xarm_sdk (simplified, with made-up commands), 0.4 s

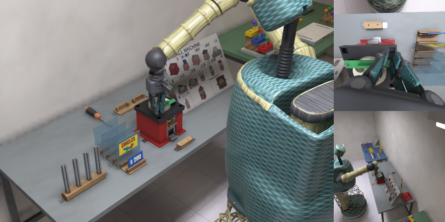R 575 125 184, -2 0 -100, 13 99 -1, 16. Base. Camera -712 978 1191, 68 -48 -55, -58 -82 0
arm.set_servo_cartesian([574.6, 125.2, 184.4, -179.7, -1.1, 172.7])
arm.set_gripper_position(123)
base.move(0.0, 0.0, 0.0)

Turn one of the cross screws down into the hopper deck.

arm.set_servo_cartesian([576.6, 117.4, 182.2, -179.5, -1.6, 204.5])
arm.set_gripper_position(1)
